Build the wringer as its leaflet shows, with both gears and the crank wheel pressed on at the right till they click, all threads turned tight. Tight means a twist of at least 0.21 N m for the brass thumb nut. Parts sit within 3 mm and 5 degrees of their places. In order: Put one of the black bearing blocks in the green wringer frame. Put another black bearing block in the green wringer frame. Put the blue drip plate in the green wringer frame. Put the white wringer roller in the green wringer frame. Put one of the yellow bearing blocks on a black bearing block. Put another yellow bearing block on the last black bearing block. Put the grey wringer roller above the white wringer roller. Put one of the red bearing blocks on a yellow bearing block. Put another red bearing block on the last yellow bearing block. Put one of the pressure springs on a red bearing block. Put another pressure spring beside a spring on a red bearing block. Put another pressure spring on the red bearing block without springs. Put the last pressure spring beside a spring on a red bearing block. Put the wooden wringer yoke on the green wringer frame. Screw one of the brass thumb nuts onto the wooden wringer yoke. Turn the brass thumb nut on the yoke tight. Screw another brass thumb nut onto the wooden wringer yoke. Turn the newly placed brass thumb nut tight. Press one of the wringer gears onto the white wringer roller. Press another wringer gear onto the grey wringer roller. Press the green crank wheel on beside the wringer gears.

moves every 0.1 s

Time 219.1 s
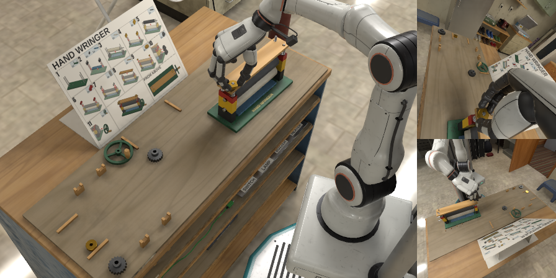C550 R527741505501600500402500482019t522544676i534584677m508584676r486557586l470557578e601651425

R500500499501529500500t502527491i498492497m500489496r499501496l500501497
R500500499501531500500t502525492i498492497m500490496r499501496l500501497
R500500498501532500500t502523493i498493498l500501497
R500500498502529500500t502522494m499491496r500502498
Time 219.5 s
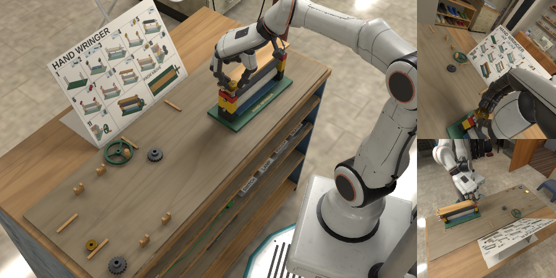C550 R527741505501600499402501521019t521544676i533585677m509585677r486558581l469558574e607651413

R500500498502526500500t502521494i499494498
R501500499501525500500r500502499l500501499
R501500499501523500500t502520494r499502499
R500500499501521500500t502519494
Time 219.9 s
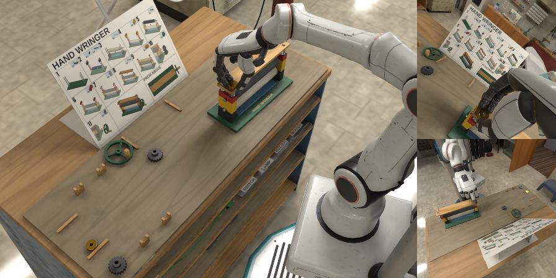C550 R528740505500600499418501558020t521545676i533586677m508586677r486560580l469559572e613652406

R500500499501521500500
R500500499501521499500t503520494i499492498m500489496
R500500498501521499500
R500500498501521499500t503521493i498491497m500488495
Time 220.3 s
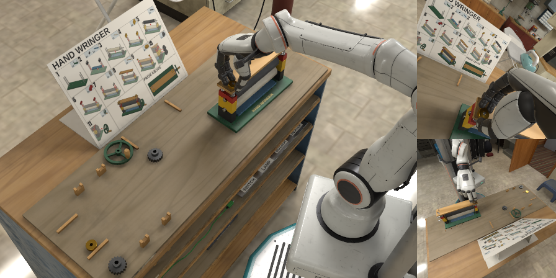C550 R527740505500600500444500583020t521545676i534586677m509586677r485561579l468560572e617652405

R500500498501522499500
R500501499500523499500t502519494m500488495
R500500499500526499500
R500500499500530499500
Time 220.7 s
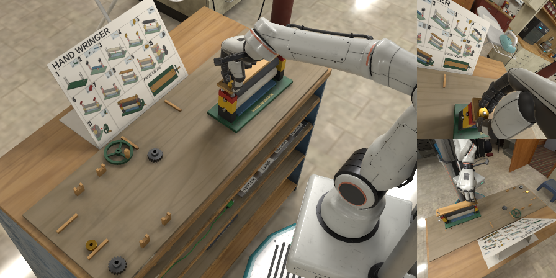C550 R527740505500600500472500596020t522545676i533586677m509586677r485561579l468560572e617652408

R500500498500534499500t502520494m499488495
R500500498500537499500
R500500499500540499500
R500500499499541499500
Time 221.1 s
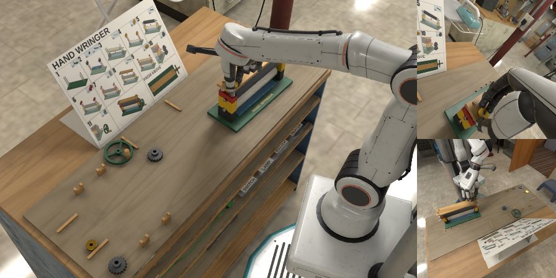C550 R527740505499600501534499594020t522545676i533586677m509586677r485561579l468560572e606650417

R500500499499540499500
R500500499499541499500
R500500498499541499500
R500500498498541499500
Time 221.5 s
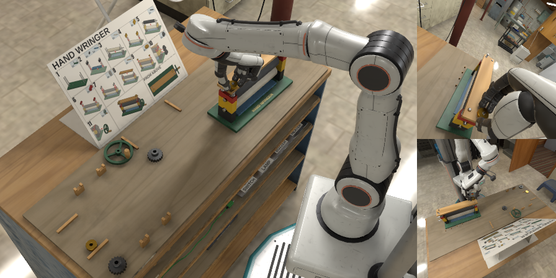C550 R527740505500600502582499557020t523545676i533587677m509586677r485561579l468560572e589652428

R500500498498538499500
R500500498499532500500
R500500498499525500500t499520494
R500500498499518500500
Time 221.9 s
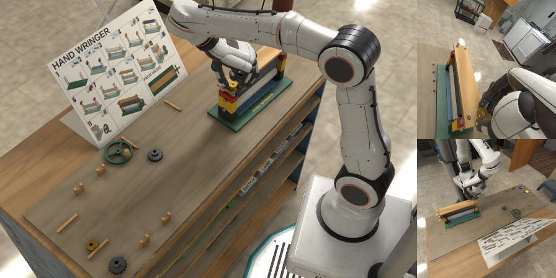C550 R527740505500600501599500514020t523545676i533587677m509586677r485561579l468560572e577657437

Rt499510498i499495499m500494498
R501500498499497500500t501500500i500500501m500499500
R501499498499487500500t500499500i500501500m500501500
R500499498500478500500t500499500i500502500m500502500
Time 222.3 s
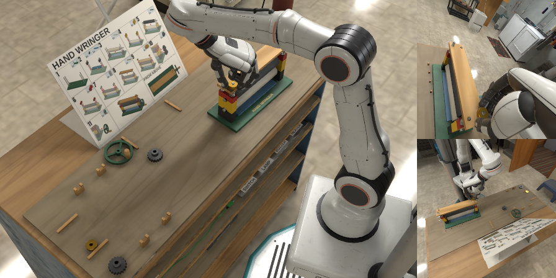C550 R527740505501600500599499511023t524544677i533588678m509587678r485561579l468560572e577657437

R500498499500470500500t499498499i500502499m500502499
R501496499500463501500t499497500i500502500m500503500
R501496500501459501500i500501499m500503500
R501497499501458501500t500499500
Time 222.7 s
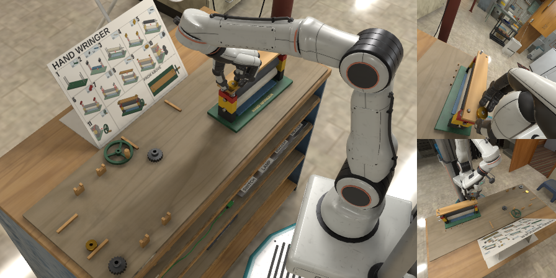C550 R527740504501600500580500560028t523541676i534591678m509590677r485561579l468560572e589652428

R501498499501458500500m500503500r500499502l500499502
R501498500501458501500t499500500r501495505l501497507
R501498500501459501500t499499500i500501500r501497508l500497507
R501498499501459501500i500501501l501496505
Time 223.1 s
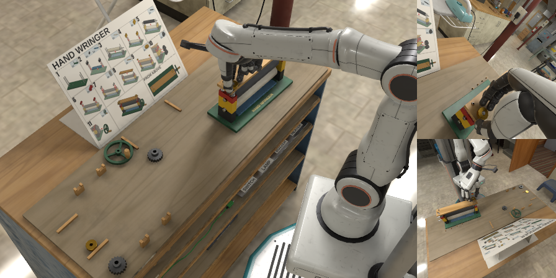C550 R527739505502600499529500596030t523541676i534592677m509593677r486557585l469557578e606650418

R501498499501461502500t499499500r500500504l501498504
R501499500501464502500r500500503l502499504
R501499500500467502500r500500503l501501504
R501498500500472502500r500500503l501500502
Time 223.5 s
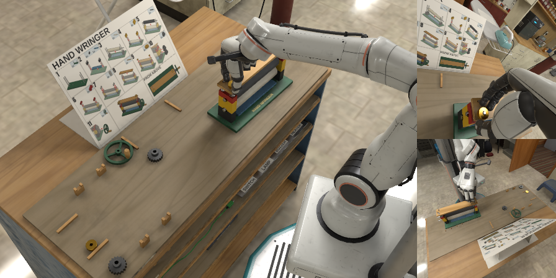C550 R527740504502600499474501596032t522540676i534593678m509593677r486557590l470555583e616652409

R501498500501476502500r500500503l500500502
R501499501501477502500r499500503
R501499501501478501500
R501499501501479501500
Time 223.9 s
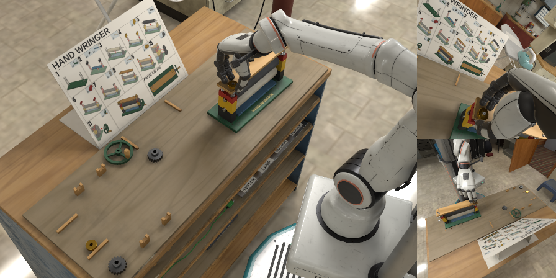C550 R527739504502600500441501581032t522540676i534593678m509593677r486557593l470555585e617652405

R500499501500479501500
R501500501500479501500
R501500500500479501500
R500499500499478501500
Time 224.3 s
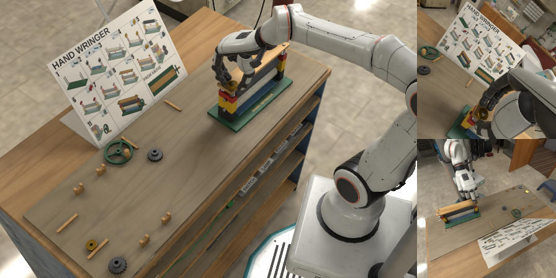C550 R528739504502600501418501558032t522540676i534593678m509593677r486557593l470555585e613652405

R500499501499477501500
R500500501499476501500
R500501501499472501500
R500502500499469500500
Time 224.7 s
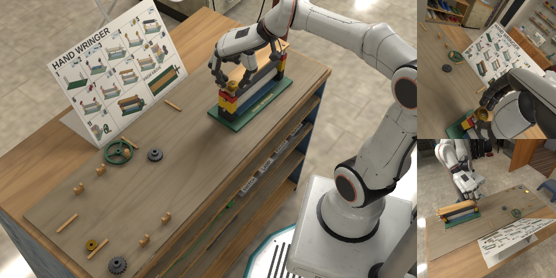C550 R527739504501600501404501528032t522540676i534593678m509593677r486557593l470555585e607651413

R500503500499468500500t500504500i500495500m500495500
R500503500499470500500t500510500m500490500
R500502501499475500500i500495500m500495500
R500501501499483500500t499498500i500494500m500496500
